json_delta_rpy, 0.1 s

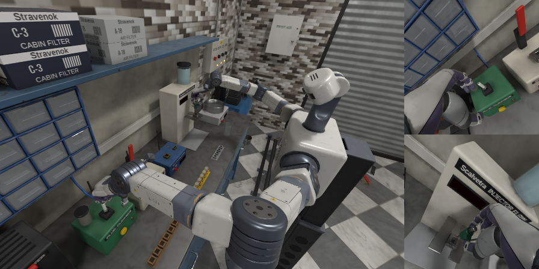R 691 -309 304, 5 0 -100, 100 0 5, 14, tips 15 27 124, 15 68 125, 6 45 63, -10 43 56, -22 42 51. L 611 484 288, 5 0 -100, -100 0 -5, 51, tips 15 -14 125, 24 -80 125, 6 -80 125, -10 -40 66, -22 -39 60. Camera 218 728 848, 30 -76 -57, -91 -41 7

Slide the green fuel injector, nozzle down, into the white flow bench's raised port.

{"right": {"position": {"x": -1.2, "y": 0.9, "z": -0.9}, "grip": 0.00}}
